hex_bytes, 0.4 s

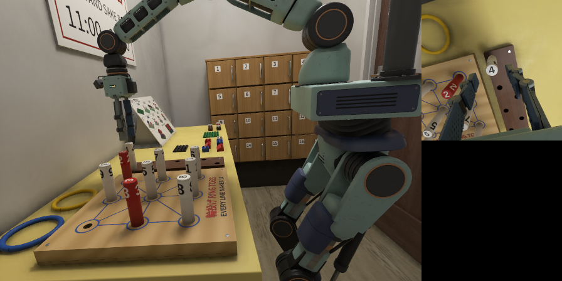R -295 123 701, -1 100 -1, 2 1 100, 56. Base. Camera 255, -2 24 97, 100 8 0

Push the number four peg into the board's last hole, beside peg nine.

8138049B3800800800A62800800800
